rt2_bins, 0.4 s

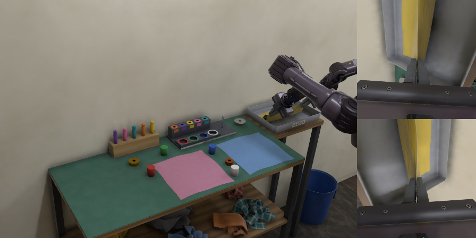R 634 -152 63, 61 3 -79, 79 3 61, 3. L 624 59 63, 61 3 -79, -79 -3 -62, 2. Base. Camera -759 1366 1038, 76 -43 -49, -47 -88 4

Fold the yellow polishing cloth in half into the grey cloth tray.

0 123 128 122 128 128 128 254 123 128 123 128 128 128 255 128 128 128
